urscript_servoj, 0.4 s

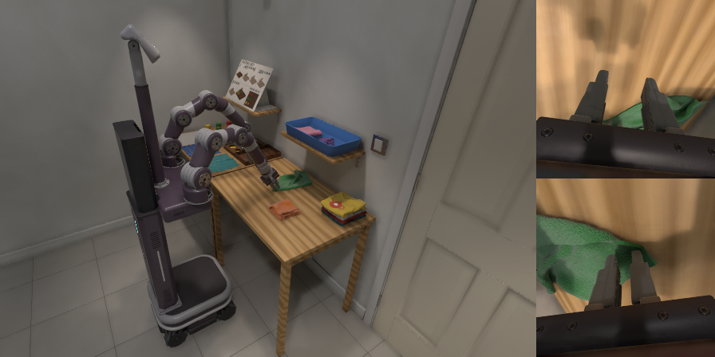R joints -18 32 54 60 -56 9 -19, 573 -58 22, 49 1 -87, -87 -1 -49, 17. L joints -3 29 25 85 7 28 -93, 541 151 122, 24 -7 -97, 97 0 24, 41. Torso joints 649. Base. Camera -291 -1288 951, 47 72 -50, 84 -54 2
servoj([-0.3059, 0.5555, 0.9481, 1.0514, -0.9855, 0.1633, -0.3289]) # right
rq_move(210) # right
servoj([-0.0530, 0.4977, 0.4336, 1.4839, 0.1265, 0.4881, -1.6273]) # left
rq_move(143) # left
set_torso([0.649])
set_base([0.000, 0.000, 0.0000])

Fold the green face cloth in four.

servoj([-0.3271, 0.3801, 1.2385, 0.9880, -1.0806, 0.1629, -0.2094]) # right
rq_move(202) # right
servoj([-0.0538, 0.4981, 0.4308, 1.4814, 0.1232, 0.4927, -1.6234]) # left
set_torso([0.647])
set_base([0.000, 0.000, -0.0001])
